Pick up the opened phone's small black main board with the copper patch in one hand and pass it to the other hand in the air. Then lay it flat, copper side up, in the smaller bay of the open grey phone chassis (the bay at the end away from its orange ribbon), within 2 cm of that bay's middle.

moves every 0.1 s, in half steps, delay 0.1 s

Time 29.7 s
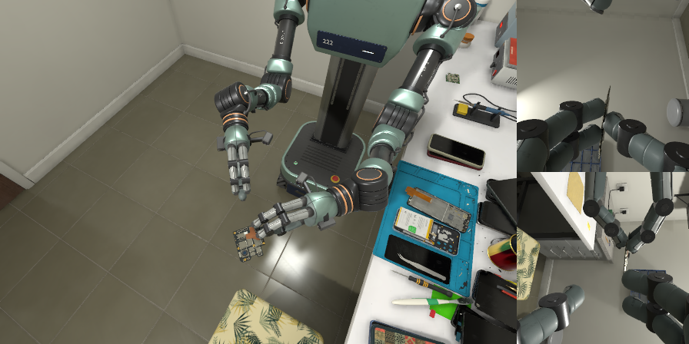C557 R487620317511520403503402480030t500476645i512523646m488523646e511649435 L498617294406500465500600500000t500509645i512494647m488492646e593639380

R501522503e496524499 L501522503e500522496
R501530503e496530499 L501530503e500528496
R500534500e496534499 L501534503e500532496
R500542500e496538499 L501540503e501538498
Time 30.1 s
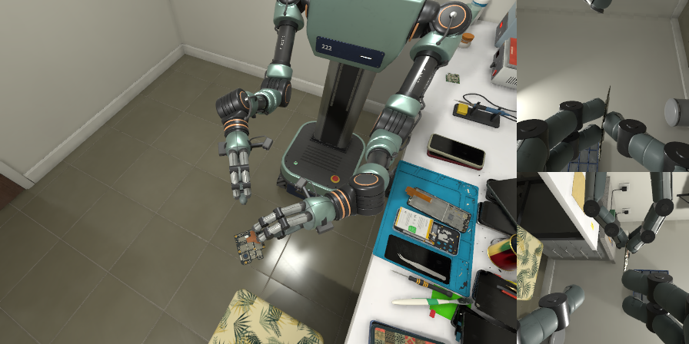C557 R487626317511520403503402480030t500476645i512523646m488523646e511655435 L498623294406500465500600500000t500509645i512494647m488492646e593644380

R501546503e497542501 L501546503e501540498
R501546503e497542501 L501546503e501538498
R501542503e498540499 L501542503e501538498
R501538503e496540499 L503538503e499538497
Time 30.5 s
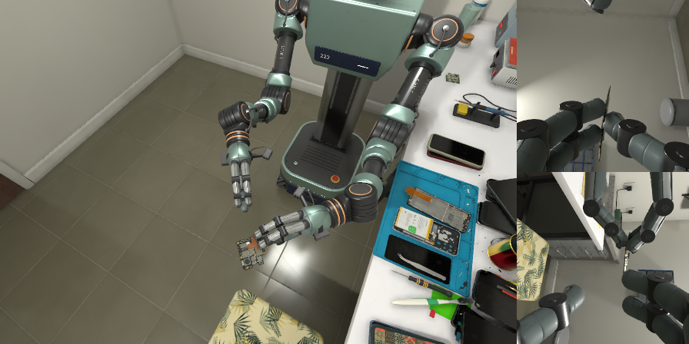C557 R487636317511520403503402480030t500476645i512523646m488523646e511664436 L498633294406500465500600500000t500509645i512494647m488492646e593653380

R501540503e496540499 L501540503e499538497
R501540503e496540499 L501538503e499536497
R501538503e496538499 L501536503e499536497
R501536503e496538499 L501536503e499536497
